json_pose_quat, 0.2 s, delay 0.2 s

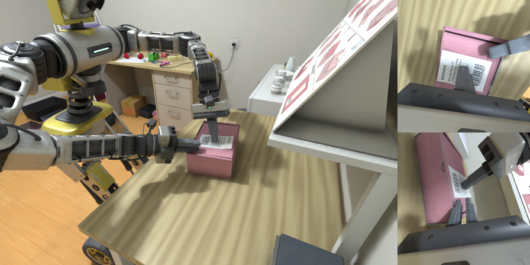R 476 -112 91, 82 53 -22, 26 1 97, 10. L 524 -55 91, 21 -24 -95, -98 -5 -20, 0. Base. Camera 646 -630 473, -25 82 -52, 96 29 -1
{"right": {"position": [0.476, -0.112, 0.091], "rotation": [0.260, 0.418, 0.660, 0.568], "gripper": 0.010}, "left": {"position": [0.524, -0.055, 0.091], "rotation": [0.014, 0.708, -0.687, 0.160], "gripper": 0.000}, "base": [0.000, 0.000, 0.000]}

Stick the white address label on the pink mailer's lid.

{"right": {"position": [0.479, -0.112, 0.081], "rotation": [0.256, 0.424, 0.662, 0.563], "gripper": 0.012}, "left": {"position": [0.484, -0.058, 0.083], "rotation": [0.039, 0.710, -0.691, 0.132]}}
